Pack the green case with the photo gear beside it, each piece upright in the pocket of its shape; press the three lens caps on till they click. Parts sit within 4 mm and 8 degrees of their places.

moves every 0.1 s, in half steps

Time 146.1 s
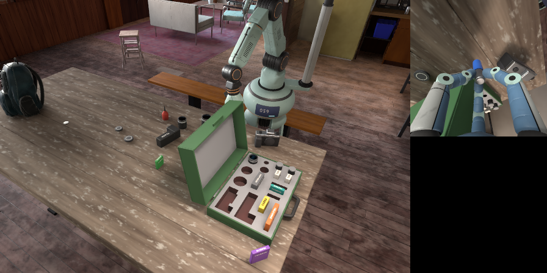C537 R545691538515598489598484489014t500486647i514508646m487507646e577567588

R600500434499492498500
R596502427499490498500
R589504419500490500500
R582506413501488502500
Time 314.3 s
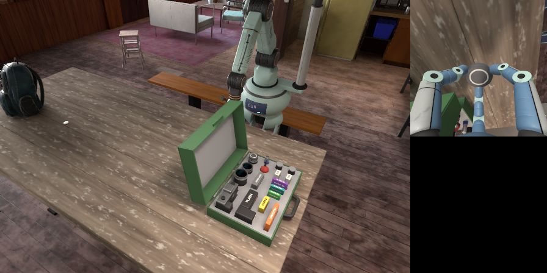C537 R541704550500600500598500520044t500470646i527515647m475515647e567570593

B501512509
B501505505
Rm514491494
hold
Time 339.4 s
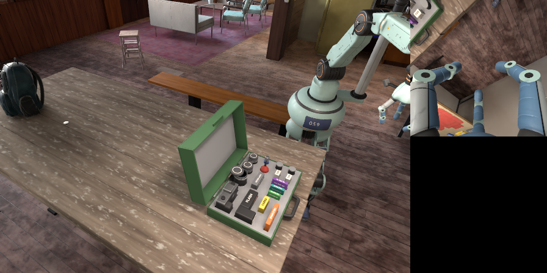C537 R674634452500600500599500487070t500457646i537521647m463521647e672570540

B524500500
B539500499
B550500499
B555500500
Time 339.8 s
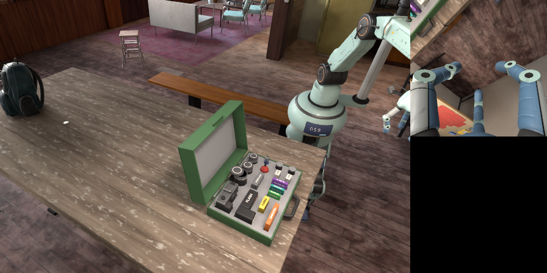C537 R669634435500600500599500487070t500457646i537521647m463521647e668570525

B554500500
B547500500
B536500500
B520500500
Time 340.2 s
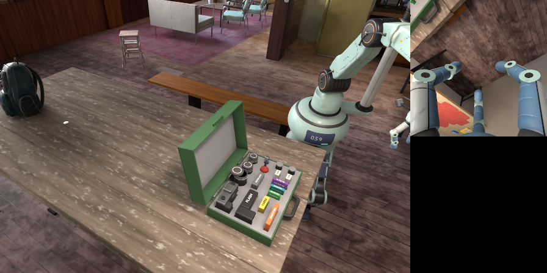C537 R664635416500600501599500487070t500457646i537521647m463521647e663570505

hold
hold
hold
hold
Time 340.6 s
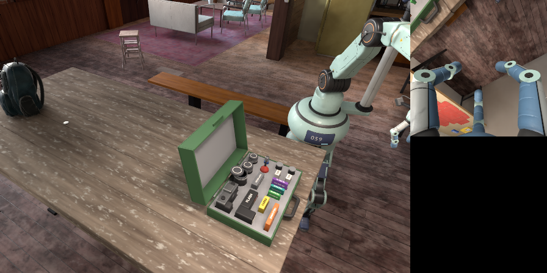C537 R665634417500600500599500487070t500457646i537521647m463521647e663570504

hold
hold
hold
R491494503
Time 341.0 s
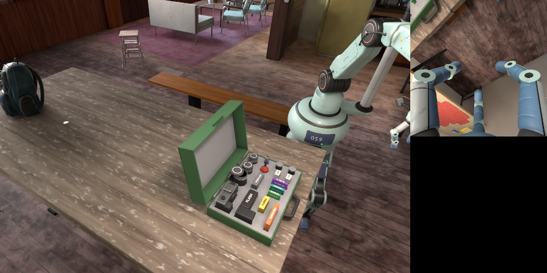C537 R665634417500600500599500487070t500457646i537521647m463521647e663570504

R475488502500502500500
R448488507500504500500
R422492512500504500500
R400496517500504500500
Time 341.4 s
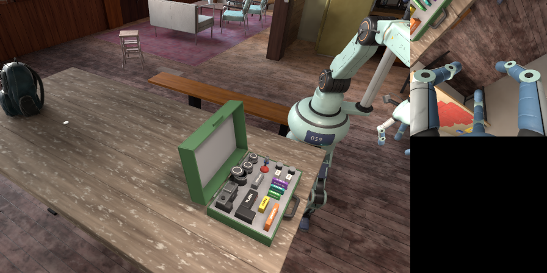C537 R651632419501600500599499484070t500457646i537521647m463521647e659569505

R387500521500504500500
R384508526501504502500
R386516530501504502500
R389526535501504502500
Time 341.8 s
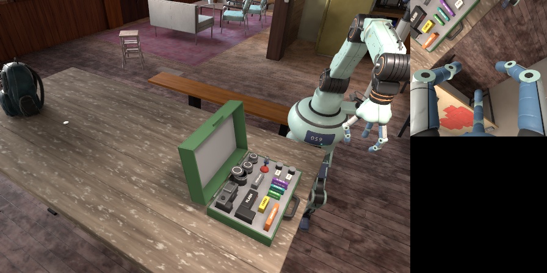C537 R626635425501600500598499481070t500457646i537521647m463521647e651568508

R391534539
R394538542501504502500
R395542544
R397546545
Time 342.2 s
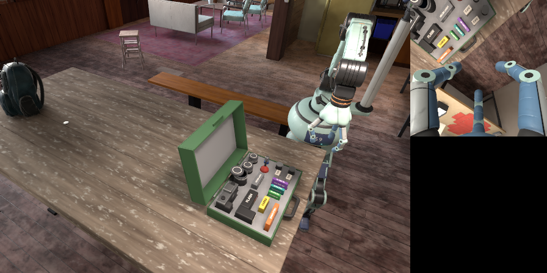C537 R606642433501600500598499479070t500457646i537521647m463521647e643568511

R400548547501504502500
R401550544
R402554542
R403558539499504503500
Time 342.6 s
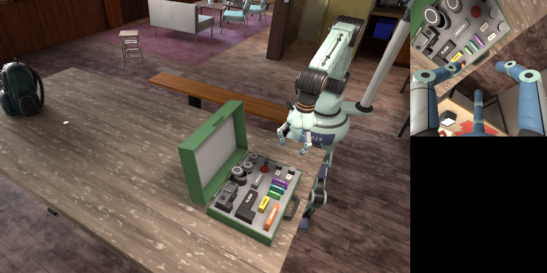C537 R581655444501600500597499477070t500457646i537521647m463521647e634571511

R405560538
R405564537501504502500
R408566533
R409572531501502502500
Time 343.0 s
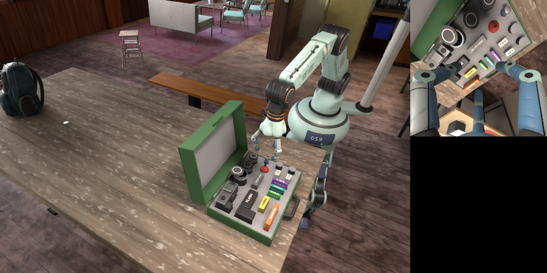C537 R561669451501600500597500475070t500457646i537521647m463521647e622578509

R410572528499502503500
R410576526498504501500
R415574524
R429568520501502502500
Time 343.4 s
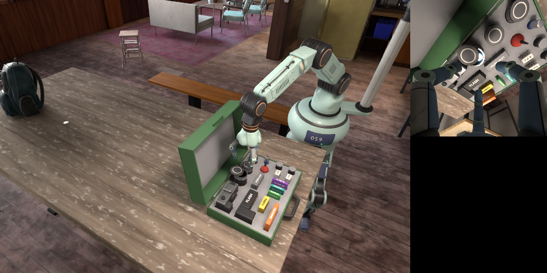C537 R542685457501600500596499473070t500457646i537521647m463521647e608591507

R448556515501502502500
R472544510
R491534503499502503500
R497522499
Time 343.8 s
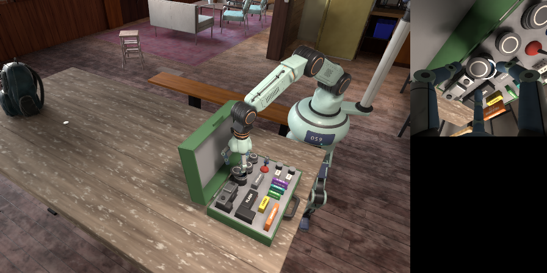C537 R536694459500600500596500471070t500457646i537521647m463521647e602599507

hold
hold
hold
R502516499
R503532501501500497500
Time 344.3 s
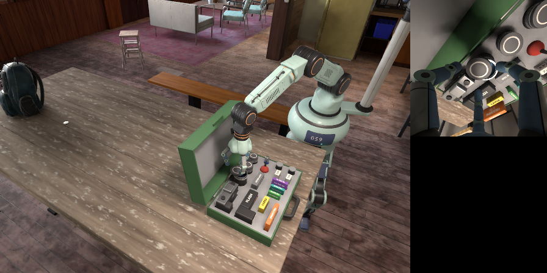C537 R536696459500600500596500471070t500457646i537521647m463521647e602600506

R503534501
R500524500500500500500
R500512500
hold
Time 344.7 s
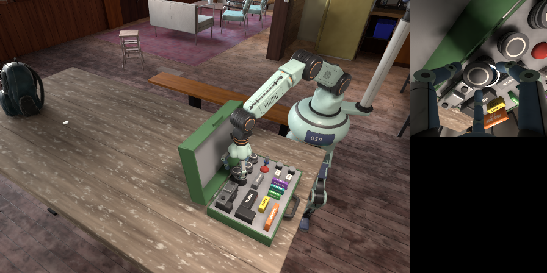C537 R537701459501600500596500471070t500457646i537521647m463521647e601603505

hold
Rt500505500i495497500m505498500
hold
Rt500505500m505497500
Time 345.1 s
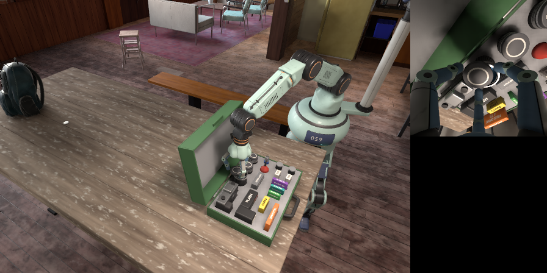C537 R537701459500600500596500471061t500462646i533519647m466520647e601603505

Rt500505500i495497500m505497500
Rt500505500i495497500m505497500
Rt500505500i495497500m505497500
Rt500501500i499499500m501499500
Rt500504499i494497498m506496498
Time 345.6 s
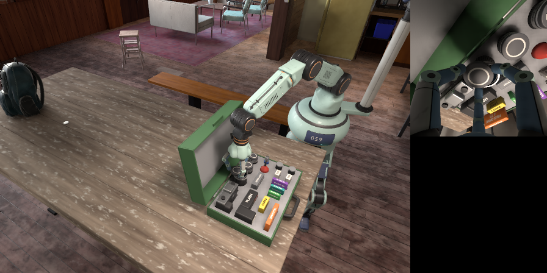C537 R537701459500600500596500471053t500465647i530517647m470517647e601603505

Rt500508498i488493496m512493496
Rt500512496i485491494m515491494
Ri486492495
Rm514492495
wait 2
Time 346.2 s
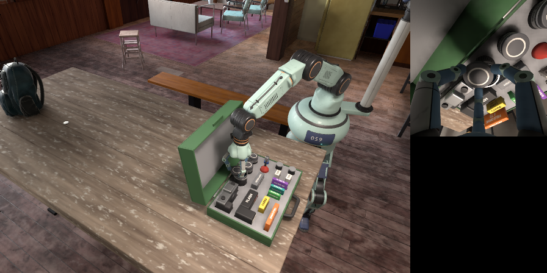C537 R537701459500600500596500471050t500467646i528516646m471517646e601603505

R500480500
R502462499
R508460497
R516472497
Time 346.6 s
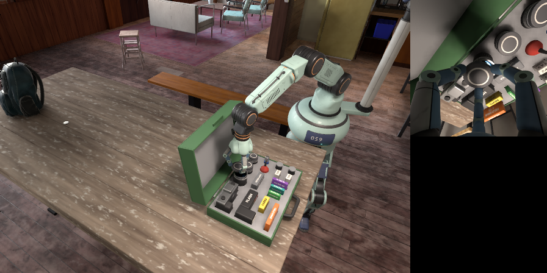C537 R537695459500600500596500471050t500467646i528516646m471517646e602599506

R521490495
R519506494501500502500
R511524496
R504530499
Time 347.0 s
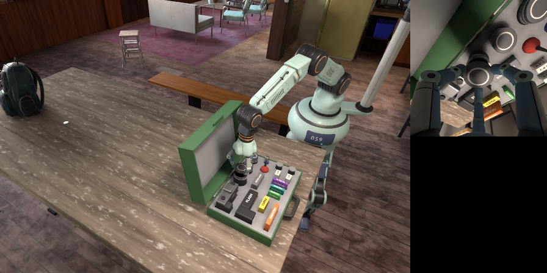C537 R541696458499600500596501471050t500467646i528516646m471517646e605597506

R500522500
R500508500
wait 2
Rt500513496i484490494m516490494
R500502500t500517494i479488491m521487491
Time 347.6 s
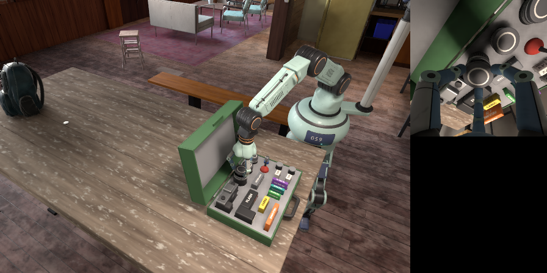C537 R541699458500600500596501471050t500467646i528516646m472517646e604598505

R500506500i479487491
R500506500499500498500
R499506498t500517494
R498506501
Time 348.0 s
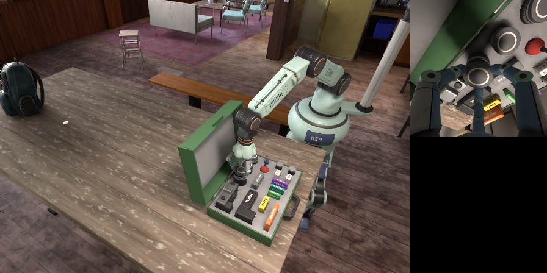C537 R541700458500600500596500471050t500467646i528516646m472516646e604599505

R500508500
R500508500
R500510500
R500510500
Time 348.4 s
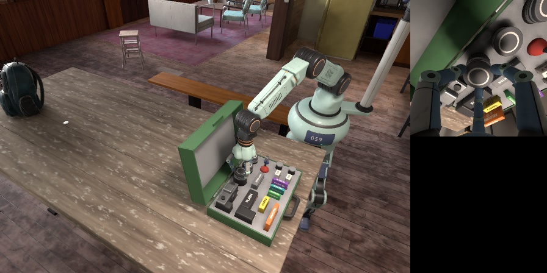C537 R541702458500600500596500471050t500467646i528516646m472517646e603600505

R500510500
R500514500
R500516500
hold
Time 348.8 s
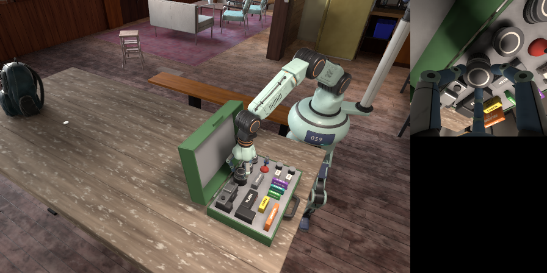C537 R541702458500600500596500471050t500467646i528516646m472517646e603601505

hold
R499502498500500500500
hold
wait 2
R500500500
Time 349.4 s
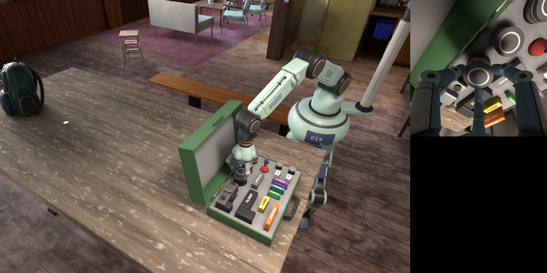C537 R541702458500600500596500471050t500467646i528516646m472517646e603600505

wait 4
Rt500509497i489493496m511493496
Rt500499500i499500500m501500500
Rt500498500i502501500m498501500
Rt500496500i503502500m497502500
Ri503502500m497502500
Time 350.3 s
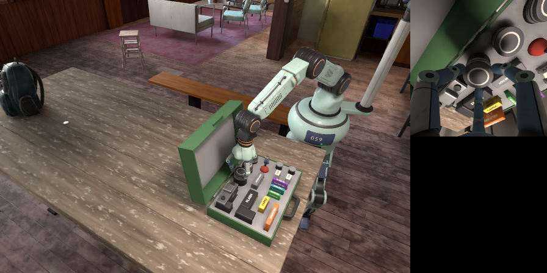C537 R541702458500600500596500471055t500464646i531517646m470518646e603600505

Ri502501500m498501500
Ri502501500m498501500
hold
R500492500t500491500i508505500m492505500
R501478502m492504500
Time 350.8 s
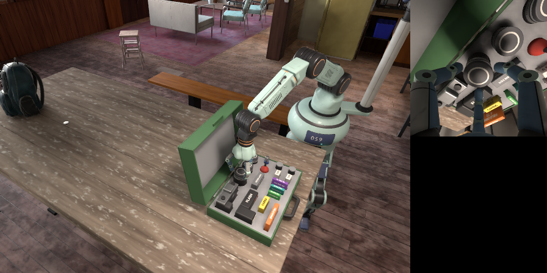C537 R541702458500600500596500471064t500460646i534520647m466520646e603600505

R510454499
R523424494
R540406482
R558406466
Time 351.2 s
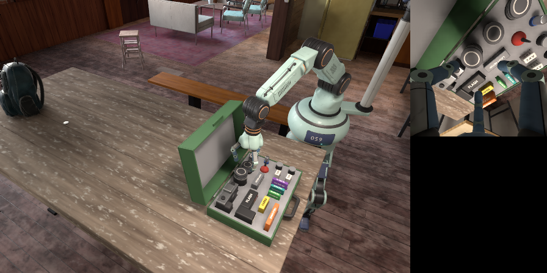C537 R547684455500600499596500471077t500453646i540523646m460523646e609591507

R563424455
R561450456
R548480467
R528506482
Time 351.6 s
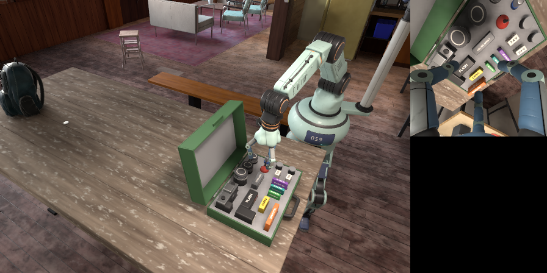C537 R558675447499600500596501471077t500453646i540523646m460523646e618585505

R512516492
R503512497
hold
hold
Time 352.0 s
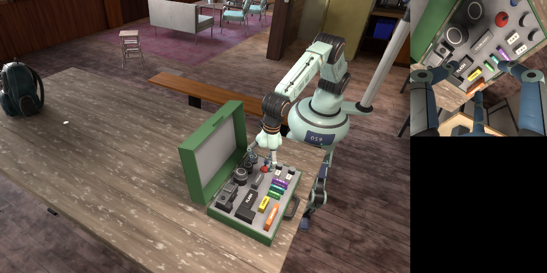C537 R560677446500600500596500471077t500453646i540523646m460523646e618585505

hold
hold
hold
hold
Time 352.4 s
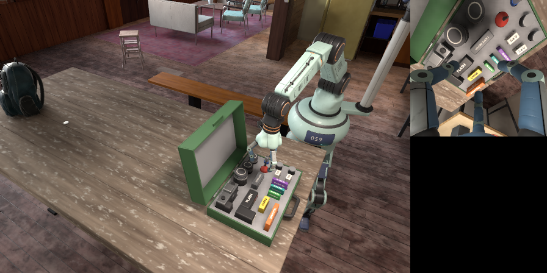C537 R560677446500600500596500471077t500453646i540523646m460523646e618585505

hold
hold
hold
hold
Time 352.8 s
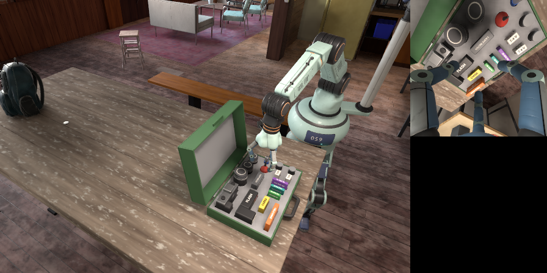C537 R560677446500600500596500471077t500453646i540523646m460523646e618585505

done
